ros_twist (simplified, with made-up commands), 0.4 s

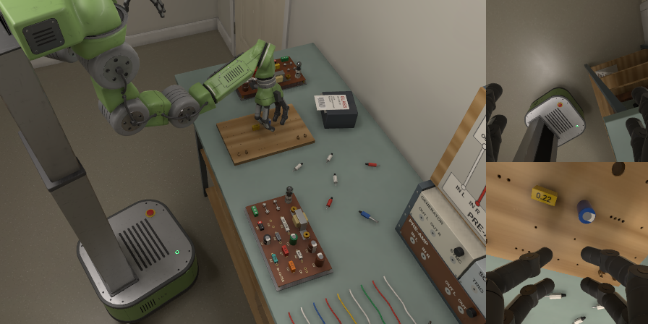R 547 -257 80, 2 -28 -96, 100 9 -1, 28, tips 18 -22 147, 18 22 146, -18 22 147, -18 -22 147. L 441 448 190, 0 0 -100, 80 -60 0, 126, tips 18 74 147, 18 -74 147, -18 -74 147, -18 74 147. Base. Camera -131 -1034 1124, 37 52 -77, 81 -58 -1

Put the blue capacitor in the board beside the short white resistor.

right_twist: {linear: {x: 0.037, y: 0.059, z: -0.024}, angular: {x: 0.02, y: 0.02, z: 0.04}}
right_gripper: {position: 0.028}
right_thumb: {thumb_x: 0.000, thumb_y: 0.000, thumb_z: 0.000}
right_index: {index_x: 0.000, index_y: 0.000, index_z: 0.000}
right_middle: {middle_x: 0.000, middle_y: 0.000, middle_z: 0.000}
right_ring: {ring_x: 0.000, ring_y: 0.000, ring_z: 0.000}
left_twist: {linear: {x: 0.000, y: 0.001, z: -0.001}, angular: {x: 0.00, y: 0.00, z: 0.00}}
left_gripper: {position: 0.126}
left_thumb: {thumb_x: 0.000, thumb_y: 0.000, thumb_z: 0.000}
left_index: {index_x: 0.000, index_y: 0.000, index_z: 0.000}
left_middle: {middle_x: 0.000, middle_y: 0.000, middle_z: 0.000}
left_ring: {ring_x: 0.000, ring_y: 0.000, ring_z: 0.000}
cmd_vel: {linear: {x: 0.000, y: 0.000}, angular: {z: 0.000}}
